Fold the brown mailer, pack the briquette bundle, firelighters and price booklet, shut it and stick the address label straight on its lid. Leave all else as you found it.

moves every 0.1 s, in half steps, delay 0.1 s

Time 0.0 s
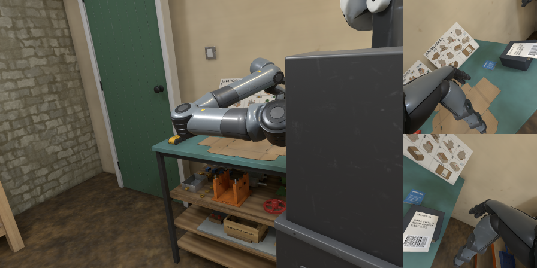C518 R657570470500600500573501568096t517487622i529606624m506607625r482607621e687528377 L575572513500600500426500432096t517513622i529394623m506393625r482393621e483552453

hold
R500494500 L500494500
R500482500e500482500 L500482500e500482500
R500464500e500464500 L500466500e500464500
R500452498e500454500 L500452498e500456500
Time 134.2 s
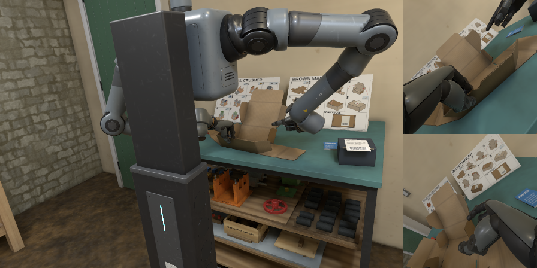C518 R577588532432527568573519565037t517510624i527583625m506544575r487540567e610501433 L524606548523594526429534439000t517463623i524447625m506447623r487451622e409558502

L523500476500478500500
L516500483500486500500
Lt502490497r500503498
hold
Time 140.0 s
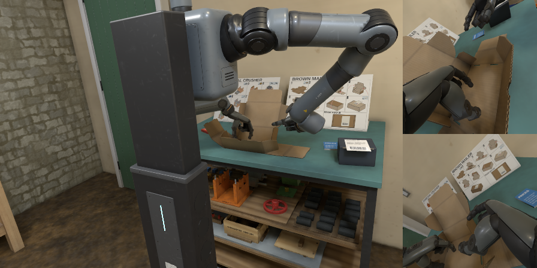C518 R577588532432527568573519565037t517510624i527583625m506544575r487540567e610501433 L540608559498600499402498482032t517487624i526422625m506456574r487460566e431560532

L498532500
L498514498
L500504498
hold
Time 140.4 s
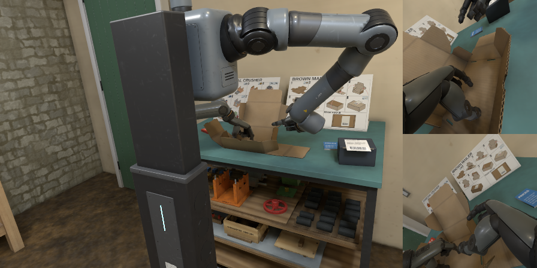C518 R577588532432527568573519565037t517510624i527583625m506544575r487540567e610501433 L540614559499600499402499482035t517489624i527419625m506456575r487460567e431560531

hold
L500506500
L500520500
L498526500
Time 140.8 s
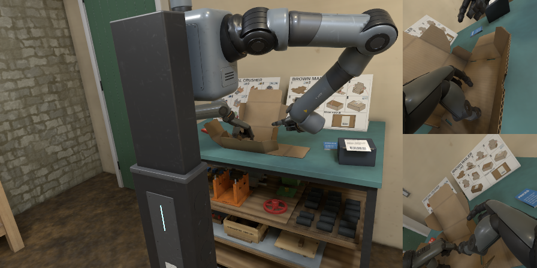C518 R577588532432527568573519565037t517510624i527583625m506544575r487540567e610501433 L540615559499600499402499482035t517489624i527419625m506456575r487460567e432561531

L496530499
L496534499i500498501
L494534499
Lt500498500i500496501
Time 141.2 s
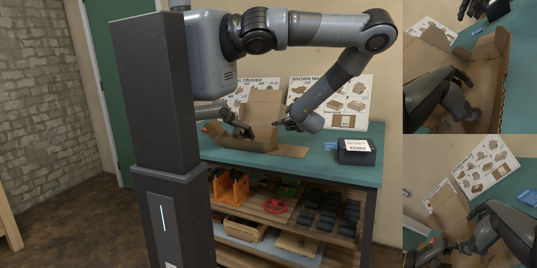C518 R577587531432527568573519565037t517510624i527583625m506544575r487540567e610501433 L541615559501600500402501482035t517491623i526422624m506456575r487460567e433561531

Lt500497500i500495501
Li500494501
Lt500496501
L492536498t500496501i500493501
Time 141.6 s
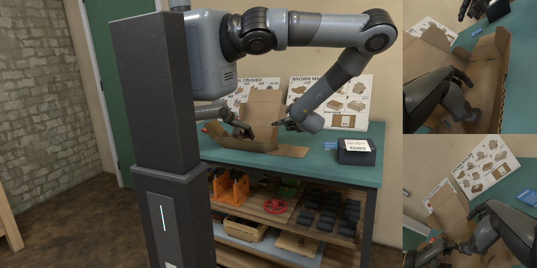C518 R577587531432527568573519565037t517510624i527583625m506544575r487540567e610501433 L541615559501600499402501482035t517490623i526422625m506456575r487460567e432561531

R501502504 Lt500496501
R495502505500496500500 L492534498i501492501
R480502508500492502500e497512493 Lt500496500
R465502509502488502500e496518489 L494532499t500496500i501491501
R454500506502484502500e494524491
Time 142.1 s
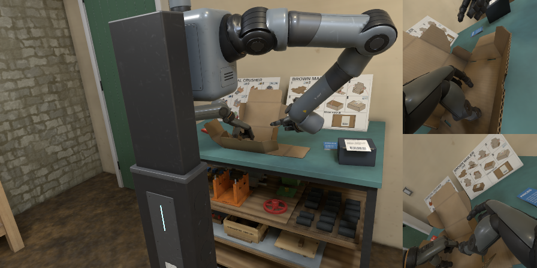C518 R574587532430527566571519567037t517510624i527583625m506544575r487540567e609502432 L540615559501600499402501482034t517489624i526421625m506456575r487460567e432561531

R443496506502480502500e491528484 Lt500496500i501491500
R437496507503478503500e490534481 Li501490500
R436494505504476501500e485540474
R438490503505476497500e481542465 Li501490500
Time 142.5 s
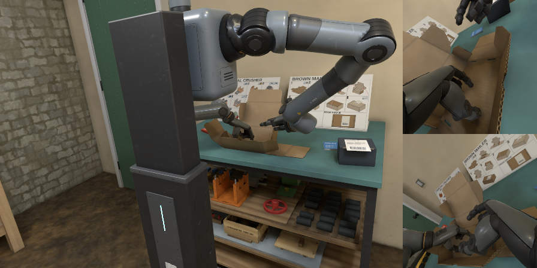C518 R561586532421524557561518577037t517510624i527583625m506544575r487540567e608508429 L540615559501600499402501482034t517488624i527420625m506456575r487460567e432561530

R445488498504478493500e478540460
R458488497504480491500e474540458
R470490496505484487500e469538453 L496530499i501490500
R486492491502488482500e466534450 Li501489500
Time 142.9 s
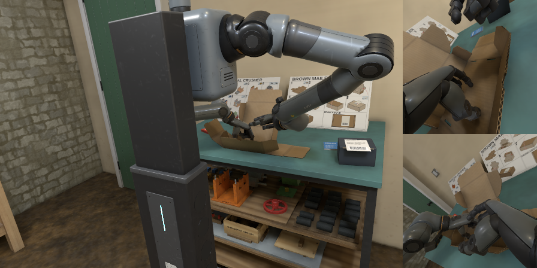C518 R549583531414526543548513587037t517510624i527583625m506544575r487540567e603517421 L540615559501600499402501482034t517488624i527420625m506456575r487460567e432561531

R501496488501492478500e463530445
R517500485497496475500e459526444
R532504482496500472500e457520444 Li501489500
R544508477494504472500e458512446
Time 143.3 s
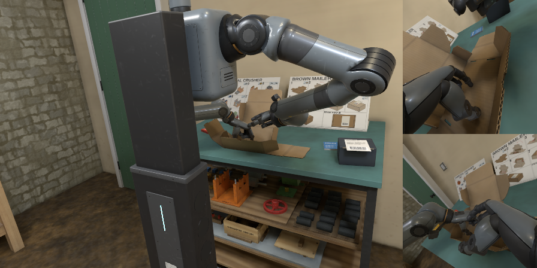C518 R548582527417540538543505590037t517510624i527583625m506544575r487540567e595524409 L540615559501600499402501482034t517488624i527420625m506456575r487460567e432561531

R553510472492506472500e458506448
R559510472488508471500e461502453 Lt500498500
R558512469487508473500e464500458 Li501489500
R555512471489508477500
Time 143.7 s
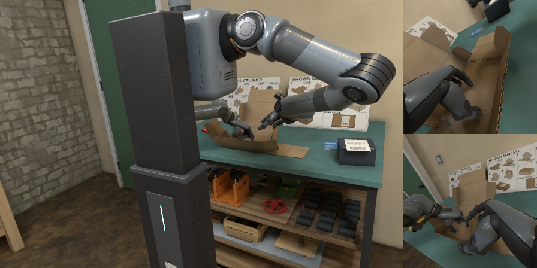C518 R559584521429560537547501588037t517510624i527583625m506544575r487540567e586525398 L540615559501600499402501482034t517488624i527419625m506456575r487460567e432561531

R549508474490508481500
R539506480491508486500
R527506487494506491500
R515504497497502495500 Lt500499500
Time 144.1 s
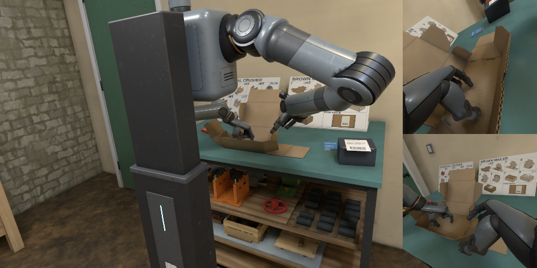C518 R569586514442573536553500585037t517510624i527583625m506544575r487540567e581524392 L540615559501600499402501482034t517488624i527419625m506456575r487460567e432561531

R506504501
hold
hold
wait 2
R507504508
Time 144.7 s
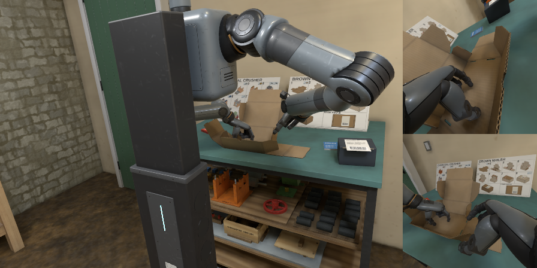C518 R570587513444574536553500585037t517510624i527583625m506544575r487540567e580524391 L540615559501600499402501482034t517488623i527419625m506456575r487460567e432561531

R508506510
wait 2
Lt500499500
hold
R502504502
R482526478506502499500 Lt500500501
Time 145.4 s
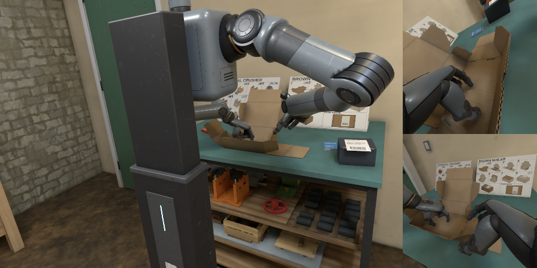C518 R571587514444574536553500585037t517510624i527583625m506544575r487540567e581524391 L540615559501600499402501482034t517488623i527419625m506456575r487460567e432561531

R454552447513506497500
R439566430517508496500
R439566432517506496500 Li501492500
R465568464513504499500 Lt501496500i500503500m500500499r500500499
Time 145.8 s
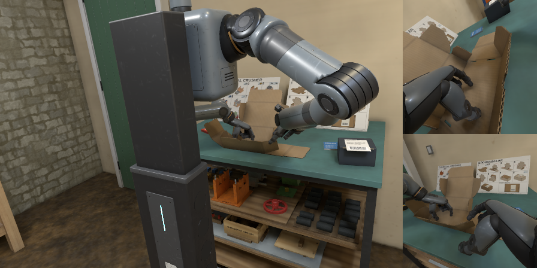C518 R563596504447572544556492582037t517510624i527583625m506544575r487540567e565528383 L540615559501600499402500482036t517489624i527416625m506456575r487460567e432561531

R495568503506502499500 Lt501493499i499511499m500500497r500500497
R516568528504500499500 L498532500t501490499i499514499
R523566536 Lm500500497r500500497
R517544526 Lm500500497r500500497
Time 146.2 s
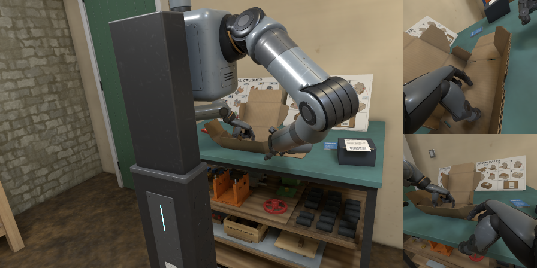C518 R559610502449570550558485580037t517510624i527583625m506544575r487540567e560534384 L541615559501600499402501482038t516491623i527417625m506456573r487460565e433561531

R508518512 L490532500m500500497r500500497
Lt501490500i499509500m500500497r500500497
Lt501493500i499507500m500500497r500500497
Lt501495500i499505500m500500497
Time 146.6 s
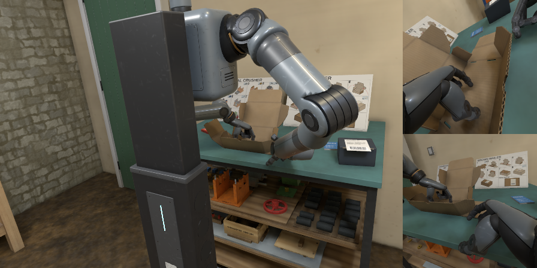C518 R560615505449570550557484580037t517510624i527583625m506544575r487540567e562538389 L541615559501600499402501482034t516487623i527419625m506456569r487460561e433561531

Lt501497500i500504500r500499499
R503500505t500505500i500496500 Lt501498500i500502500m500500501r500499501
R502498509498500502500t500506500i500495500 Lt501499500m500500502r500499502
R508496520495500503500i500495500 Li500501500m500500504r500500503
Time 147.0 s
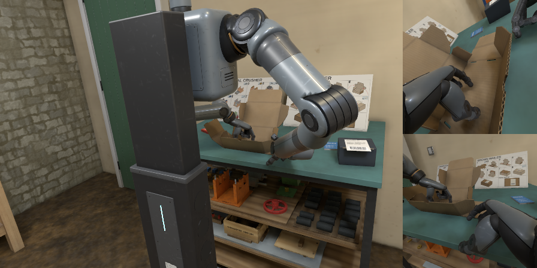C518 R561615505449570550557485580034t517512624i527581625m506544575r487540567e562538388 L541615559501600499402501482034t516487623i527419625m506456567r487459560e433561531

R518490539t500503500i500495500 Lr500500503
R523486554t500503500i500495500 Lt501500500m500500503r500501503
R519484563t500503500i500495500 Lm500500502
R509484565t500504500i500495500 Lm500500502r500500502
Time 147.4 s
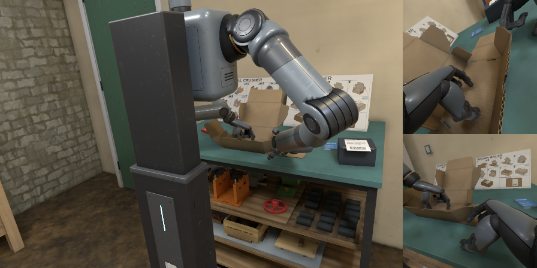C518 R564613513448570549557487581026t517517624i526574625m506544575r487540567e564541392 L541616559501600499402501482034t516488623i527419624m506456571r487459563e433561531

R495486562t500504500i500495500 Lt501500501m500500502
R484490556t500504500i500495500
R474496544t500504500i500496500 Li500500501r500500501
R471500533t500504500i500497500
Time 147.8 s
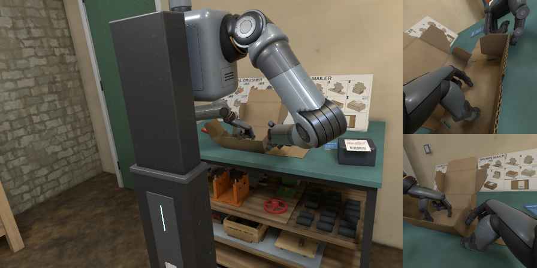C518 R562610525448570549557487581017t517521624i525566624m506544575r487540567e563548400 L541615559501600499402501482034t516488623i527419624m506456573r487459565e433561531

R475504521498500502500t500505500i500497501
R483504515495500503500t500505500i500497501
R489504512t500502500i500499500 Lm500500501
R492504510498500502500t501506499i500495498m500500498r500500498
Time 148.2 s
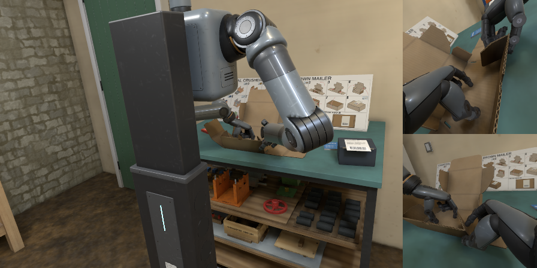C518 R557610529447570547558489581011t517525624i525563625m506544575r487540567e558553403 L541615559501600499402501482033t516487623i527419625m506456573r487459565e433561531

R494504509497500503500t501507498i500494497m500500497r500500497
R497504505495500503500t501511497i499491497
R499504504t501511498m500500497r500500497
R500504502498500502500t501510498i499493498m500500497r500500497
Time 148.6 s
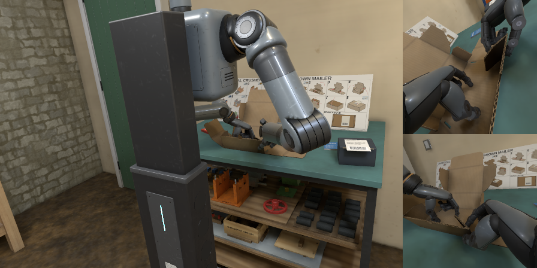C518 R555610530446570546558492581004t516530623i524558623m506544572r487540564e557554404 L541615559501600499402501482033t516487623i527419625m506456574r487459565e433561531

R500504502497500503500t501506499i500497499m500500497r500500497
R500504502495500503500t501502500i500499500m500500497r500500497
Rt501500500m500500497r500500497
Rt501502500i500498500m500500497
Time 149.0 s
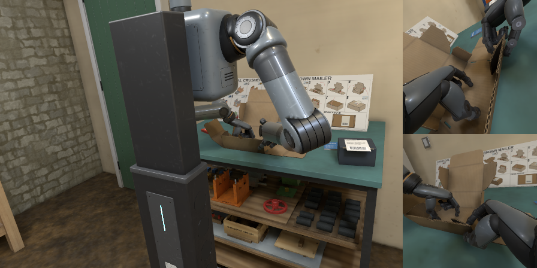C518 R555611529445570545558494581000t517533622i524556623m506544568r487540560e557554404 L541615559501600499402501482033t516487623i527419625m506456574r487459565e433561531

Rm500500497r500501498
Rm500501498
R502504502500500500500t500504499i500497499r500501499
Ri500497500r500501499
